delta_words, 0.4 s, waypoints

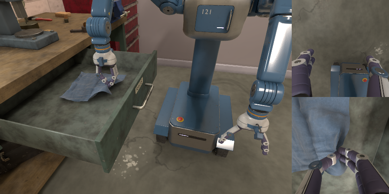R -174 401 662, 0 100 0, 99 0 -16, 0, tips 0 -8 146, 12 3 146, -12 4 148. L 352 546 427, -2 100 -5, -96 -1 30, 126, tips 0 75 145, 12 -74 147, -12 -74 147. Camera 1085, -2 59 81, 100 3 0

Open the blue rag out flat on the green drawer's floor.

R left 28 up 17 away 7 cw 6 open 1t500513494i500492496m500488494 L right 0 tipaway 0
